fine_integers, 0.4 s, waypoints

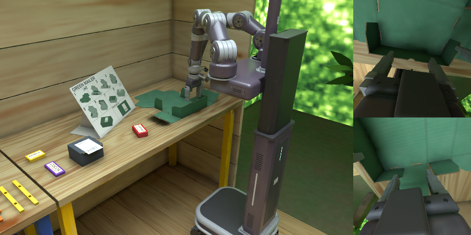R 480 -144 76, -2 0 -100, 100 -1 -2, 72. L 393 -15 101, 1 0 -100, 0 -100 0, 94. Base. Camera -703 1339 826, 60 -66 -45, -74 -67 1
47983,-14375,7582,-22189,-22035,198,7212,39279,-1505,10070,31400,19,138,9400,0,0,0

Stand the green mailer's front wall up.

48268,-14453,9420,-22266,-22117,37,7249,37775,-1485,8375,31419,12,17,9400,4,5,0
